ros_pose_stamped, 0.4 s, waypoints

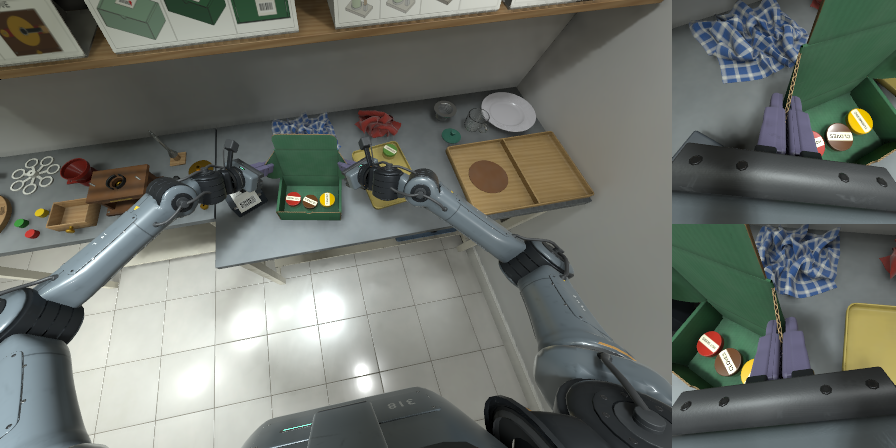R 630 -111 167, 74 35 -57, 43 -90 0, 7. L 666 125 167, 60 -56 -58, -68 -73 -1, 6. Base. Camera 215 -10 756, 36 -6 -93, -18 -98 0
right_pose: {position: {x: 0.6304, y: -0.1111, z: 0.1668}, orientation: {x: -0.864, y: -0.197, z: -0.452, w: 0.101}}
right_gripper: {position: 0.0066}
left_pose: {position: {x: 0.6655, y: 0.1252, z: 0.1672}, orientation: {x: 0.825, y: -0.329, z: 0.428, w: 0.166}}
left_gripper: {position: 0.0063}
base: {forward: 0.0000, left: 0.0000, turn_left: 0.000}

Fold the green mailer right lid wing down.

right_pose: {position: {x: 0.6277, y: -0.0932, z: 0.1671}, orientation: {x: -0.886, y: -0.012, z: -0.463, w: 0.004}}
right_gripper: {position: 0.0041}
left_pose: {position: {x: 0.6579, y: 0.1105, z: 0.1662}, orientation: {x: 0.875, y: -0.147, z: 0.455, w: 0.075}}
left_gripper: {position: 0.0037}
